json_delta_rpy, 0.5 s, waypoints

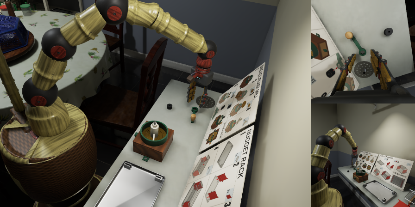R 612 -353 928, 0 0 -100, -1 100 0, 52. Base. Camera -180 -825 1682, 55 51 -66, 71 -70 5

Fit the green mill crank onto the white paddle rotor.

{"arm": {"position": {"x": 0.2, "y": -1.7, "z": -43.2}, "rotation": {"roll": -0.1, "pitch": 0.1, "yaw": 0.0}, "grip": 0.35}, "base": {"forward": 0.1, "left": -0.1, "turn_left": 0.0}}
